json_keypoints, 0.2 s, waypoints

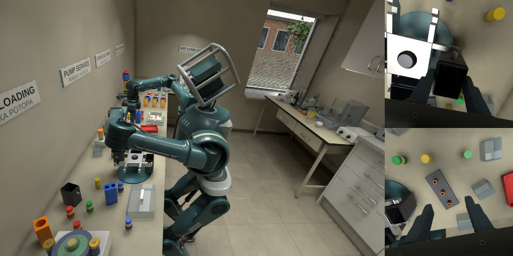R 407 -295 210, 0 0 -100, 2 -100 0, 53. L 438 -51 150, 0 -1 -100, 100 2 0, 46. Base. Camera 218 766 762, -16 -87 -48, -98 10 14
{"right": {"points": [406.5, -295.8, 329.8, 405.9, -259.0, 209.9, 407.1, -331.7, 209.6]}, "left": {"points": [438.0, -49.9, 270.4, 470.7, -49.8, 150.4, 405.0, -51.3, 150.5]}, "base": [0.0, 0.0, 0.000]}

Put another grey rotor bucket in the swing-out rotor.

{"left": {"points": [438.1, -50.3, 246.6, 468.3, -50.3, 126.5, 407.7, -51.6, 126.6]}, "base": [-0.3, -0.1, 0.000]}
